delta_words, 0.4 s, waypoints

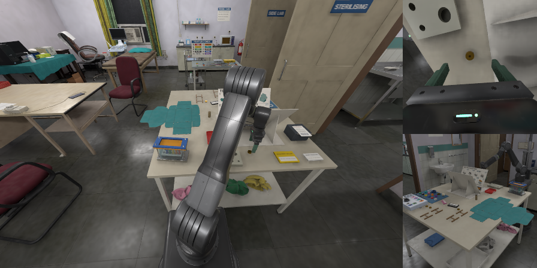R 321 599 603, 0 100 0, 14 0 99, 96. Base. Head -4 40. Camera 674, 0 65 76, 100 0 0

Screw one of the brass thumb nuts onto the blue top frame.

R down 15 tipaway 0 B500500500 E501500
